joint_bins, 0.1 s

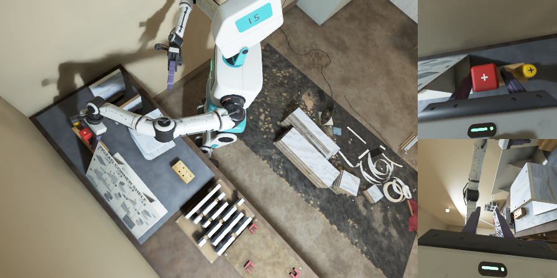R joints 89 50 -103 130 39 13 -50, 338 77 325, 2 100 -1, 0 -1 -100, 40. L joints 97 23 -112 49 -98 72 -107, 703 333 148, 31 32 -89, 70 -71 -1, 75. Torso joints 389. Base. Camera 310 693 1317, -16 -34 -93, -98 -3 18

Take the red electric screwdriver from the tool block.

128 128 128 128 128 128 128 79 128 128 128 128 128 128 128 70 128 128 128 128
